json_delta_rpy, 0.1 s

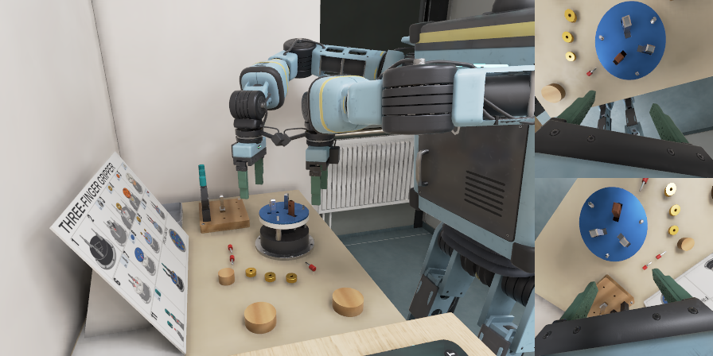R 466 -264 157, 1 0 -100, 58 81 1, 95. L 319 -171 155, -1 0 -100, -57 -82 0, 95. Base. Camera 663 553 473, -26 -91 -33, -96 29 -4

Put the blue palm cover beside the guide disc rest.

{"left": {"position": {"x": -0.3, "y": 0.0, "z": 0.7}}}
